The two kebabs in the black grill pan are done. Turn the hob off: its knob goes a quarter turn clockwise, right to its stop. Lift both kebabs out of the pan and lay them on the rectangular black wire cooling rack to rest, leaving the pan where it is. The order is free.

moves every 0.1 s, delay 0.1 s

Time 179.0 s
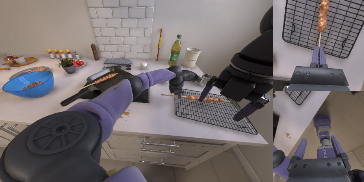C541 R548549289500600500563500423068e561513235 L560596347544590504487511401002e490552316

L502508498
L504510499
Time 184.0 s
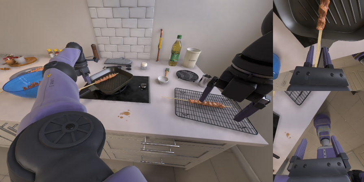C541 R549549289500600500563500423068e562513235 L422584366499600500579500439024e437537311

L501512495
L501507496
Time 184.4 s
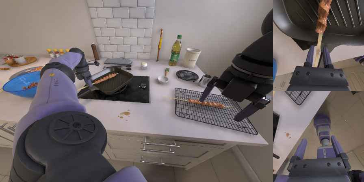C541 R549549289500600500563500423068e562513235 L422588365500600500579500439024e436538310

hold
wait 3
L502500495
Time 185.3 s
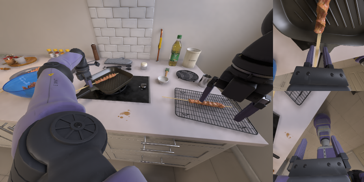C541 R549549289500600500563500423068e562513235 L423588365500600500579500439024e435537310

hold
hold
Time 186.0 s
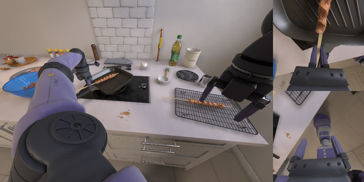C541 R549549289500600500563500423068e562513235 L423588365500600500579500439008e435537309

hold
hold
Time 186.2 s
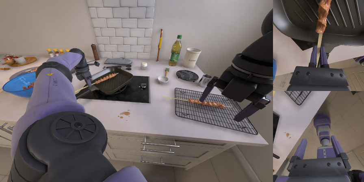C541 R549549289500600500563500423068e562513235 L423588365499600500579501439008e435537309

L501487497502500498500
L503474497504501496500
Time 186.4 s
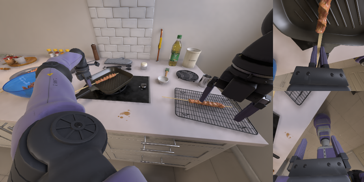C541 R549549289500600500563500423068e562513235 L423588365499600500579501439008e435537309

L513466494505503495500e487492488
L526466491506505495500e484490485
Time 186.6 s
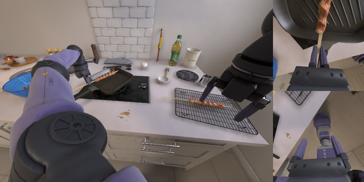C541 R549549289500600500563500423068e562513235 L423582365502600503579500438008e433535308

L540478487504508497500
L551493483501511499500
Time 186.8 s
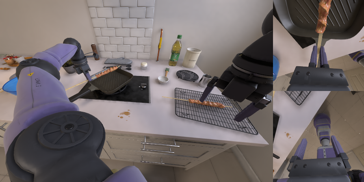C541 R549549289500600500563500423068e562513235 L428575364506600507576500436008e429532304

L556500482500512499500
L556501482500512499500
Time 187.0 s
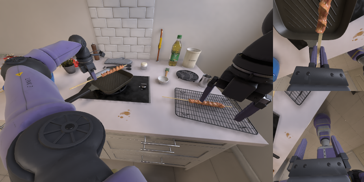C541 R550549289500600500563500423068e562513235 L440573361506600508571501430008e427530301

L556500483500512499500
L556500483500513498500
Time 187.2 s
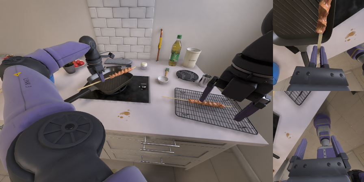C541 R549549289500600500563500423068e562513235 L452573357507600507564501423008e426530301

L556500482500513498500
L556500482500513499500
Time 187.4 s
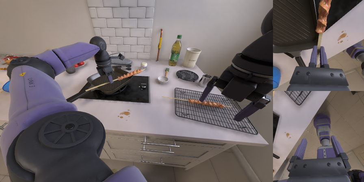C541 R549549289500600500563500423068e562513235 L467573353508599506555501416008e430533305

L556501482499513499500
L556501482499512499500
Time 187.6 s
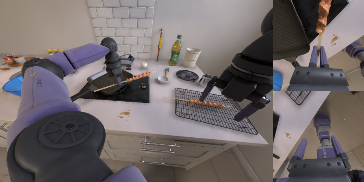C541 R549549289500600500563500423068e562513235 L476574350508600506548501412008e433534308

L556500482500513499500
L556500482500513499500
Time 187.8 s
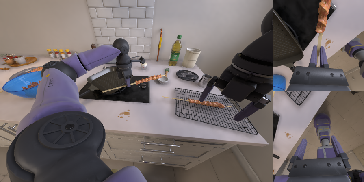C541 R549549289500600500563500423068e562513235 L488574347509600504540500408008e439538312

L556500483500513499500e546512517
L556500483500513499500
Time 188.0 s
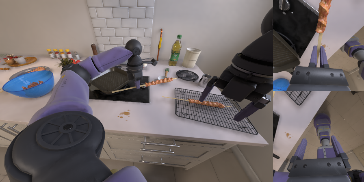C541 R549549289500600500563500423068e562513235 L500574343509600503531500405008e448542316

L555500482501512499500
L555500481500512499500
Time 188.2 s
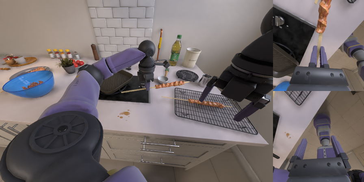C541 R549549289500600500563500423068e562513235 L515574339509600502519500402008e463545320

L556500482500513498500
L555501482500513499500
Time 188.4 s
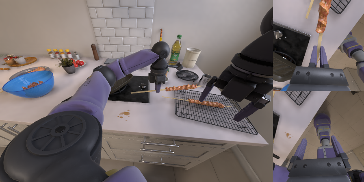C541 R549549289500600500563500423068e561513235 L528574335509600501510500401008e475545320

L554502482500512499500
L553506483501511499500
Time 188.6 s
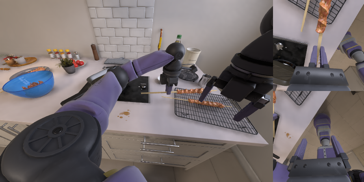C541 R549549289500600500563500423068e561513235 L540575332509600499500499400008e486545318

L545517485501509499500
L534528488501507498500
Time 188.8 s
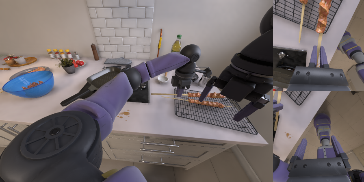C541 R549549289500600500563500423068e561513235 L548576329509600499494500400008e491545316

L520533493501504498500
L508531496500502499500
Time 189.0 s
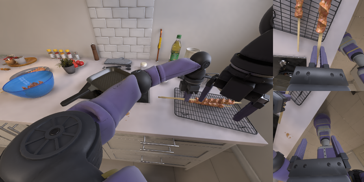C541 R548549289500600500563500423068e561513235 L556582327509600499489500401008e498546313

L502525497
L500518498
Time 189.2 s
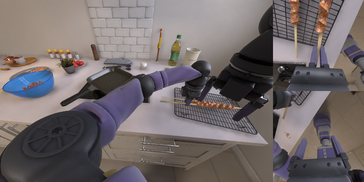C541 R548549289500600500563500423068e561513235 L559589326510600498487500401008e500549311

L500509498
hold
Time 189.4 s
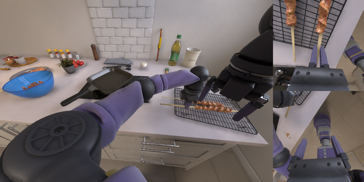C541 R548549289500600500563500423068e561513235 L559594327510600498487500401008e500551311

hold
hold
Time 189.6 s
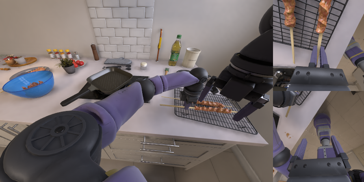C541 R548549289500600500563500423068e561513235 L559595326510599498487500401008e500552311

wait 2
L497499499
hold
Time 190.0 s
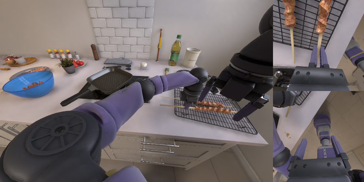C541 R548549289500600500563500423068e561513235 L559595327510599498487500401008e500552311

L498498499
hold
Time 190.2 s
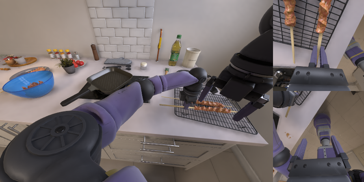C541 R548549289500600500563500423068e561513235 L559594327510599498487500401008e500552311

hold
L499500497
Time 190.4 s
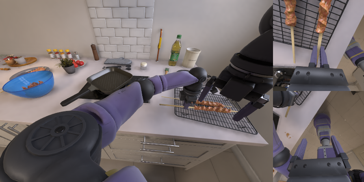C541 R548549289500600500563500423068e561513235 L559594327510599498487500401008e500552311

L499507497
L499513498501500499500
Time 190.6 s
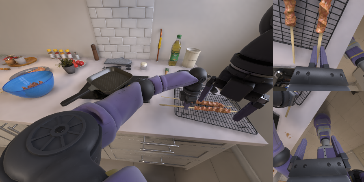C541 R548549289500600500563500423068e561513235 L559596327510599498487500401008e500552311

L500512498
L499508497
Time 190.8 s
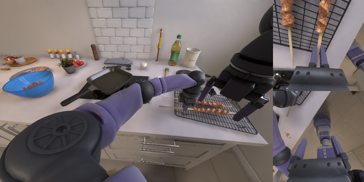C541 R548549289500600500563500423068e561513235 L559599327510599499487500401008e500554310

L499503497
hold
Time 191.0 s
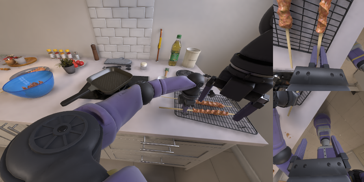C541 R548549289500600500563500423068e561513235 L559600327511599499487501401008e500554310

hold
L499499498500500500516
hold
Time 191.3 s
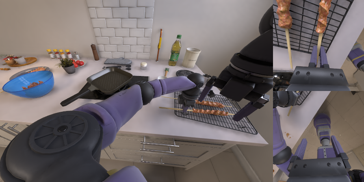C541 R548549289500600500563500423068e561513235 L559600327510599499487501401008e500554310

hold
hold
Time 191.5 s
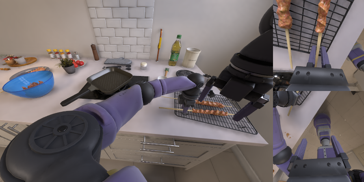C541 R548549289500600500563500423068e561513235 L559600327510599499487500401021e500554310

L498496498
L498484498
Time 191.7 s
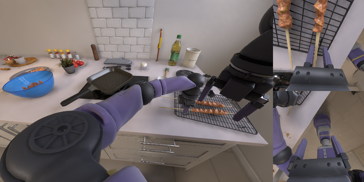C541 R548549289500600500563500423068e561513235 L559600327510599499487500401024e500554310

L495471500
L485463509502499500500e491481510
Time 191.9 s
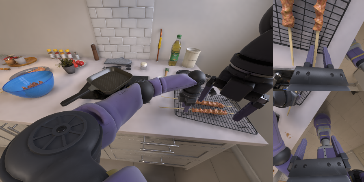C541 R548549289500600500563500423068e561513235 L558594327511599499487501401024e499552311

L475463521505499500500
L464477534507499500500
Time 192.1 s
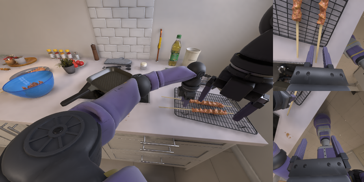C541 R548549289500600500563500423068e561513235 L553585332511599503488504401024e494547315

L457494543509499499500
L454502547510499499500
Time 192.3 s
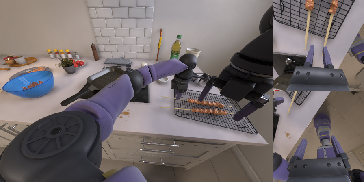C541 R548549289500600500563500423068e561513235 L546584339511599508489509401024e490547317

L454503547511498500500
L454504547511498500500
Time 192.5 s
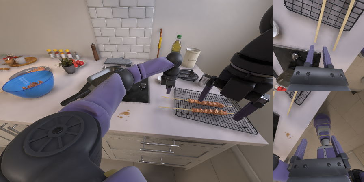C541 R549549289500600500563500423068e561513235 L534585353512598517490518402024e478547320

L455503546511498500500
L456503545510498500500
